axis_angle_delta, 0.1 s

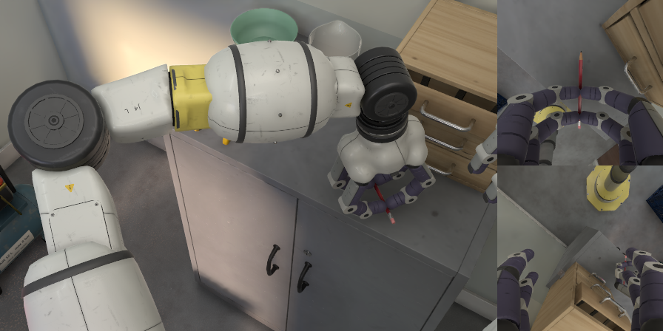R 660 -86 249, 0 0 -100, -46 89 0, 202, tips 29 -117 235, 29 116 235, -29 116 235, -29 -116 235. L 668 165 48, 9 -14 -99, 53 -83 17, 0, tips 29 12 210, 29 -12 211, -29 -13 211, -29 11 211. Camera 1 220 985, 57 19 -80, 29 -96 -2

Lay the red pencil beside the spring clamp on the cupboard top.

right position: 0.0 0.1 0.0; rotation: -0.98 0.18 0.05 0.1; index: 0.0 0.0 0.0; middle: 0.0 0.0 0.0; ring: 0.0 0.0 0.0
left position: 0.6 4.6 0.7; rotation: 0.19 0.05 -0.98 6.1; thumb: 0.0 -0.3 -0.2; index: 0.0 0.8 -0.5; middle: 0.0 0.8 -0.5; ring: 0.0 -0.9 -0.5
